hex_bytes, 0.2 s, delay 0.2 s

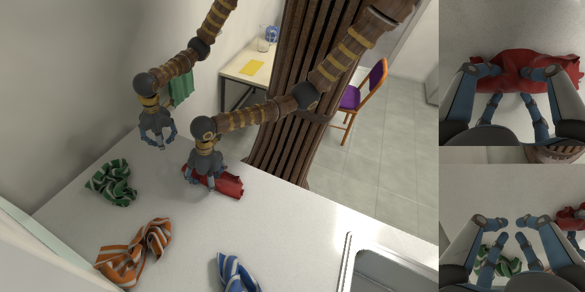R -248 702 649, 0 100 0, 27 0 -96, 30, tips 0 -25 179, 25 0 178, 0 25 179, -25 0 178. L -50 771 509, 1 100 0, 95 0 32, 66, tips 0 40 179, 45 0 179, 0 -45 179, -44 0 179. Camera 1701, 0 75 67, 100 0 0

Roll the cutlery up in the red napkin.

800800800800800800D80800800800800800800800800800800800800800800800800800800BE68007D18007D5801802800821801830800801
